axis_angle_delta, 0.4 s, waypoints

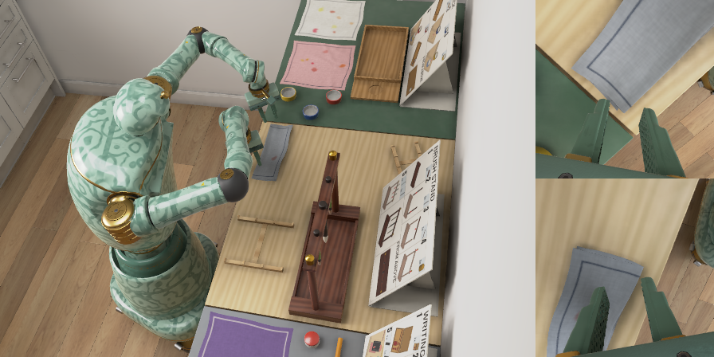R 423 115 66, 15 -5 -99, -94 -33 -13, 32. L 468 327 66, 15 -6 -99, -93 -34 -12, 30. Base. Camera 724 -1119 1627, -13 60 -79, 99 6 -12

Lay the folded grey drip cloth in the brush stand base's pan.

right position: 0.2 0.1 0.2; rotation: -0.21 -0.04 0.98 16.6; gripper: 3.6
left position: 0.1 0.1 0.1; rotation: -0.21 -0.05 0.98 16.6; gripper: 3.7
